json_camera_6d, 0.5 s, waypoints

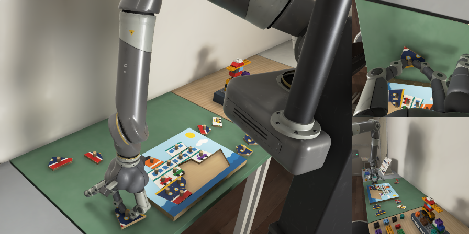R -137 260 992, -9 85 52, -82 -36 44, 12, tips 0 -20 175, 30 122 159, 0 15 178, -30 120 162. Base. Camera 782, 9 -85 -52
{"arm": {"position": [-0.137, 0.260, 0.992], "rotation": [-0.562, 0.390, -0.729, -0.822, -0.358, 0.443], "gripper": 0.012, "thumb": [0.000, -0.020, 0.175], "index": [0.030, 0.122, 0.159], "middle": [0.000, 0.015, 0.178], "ring": [-0.030, 0.120, 0.162]}, "base": [0.000, 0.000, 0.000]}

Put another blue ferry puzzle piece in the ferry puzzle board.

{"arm": {"position": [-0.133, 0.246, 0.988], "rotation": [-0.555, 0.393, -0.733, -0.827, -0.354, 0.437], "gripper": 0.000, "thumb": [0.000, -0.012, 0.173], "index": [0.030, 0.118, 0.162], "middle": [0.000, 0.001, 0.173], "ring": [-0.030, 0.119, 0.163]}, "base": [0.000, 0.000, 0.000]}
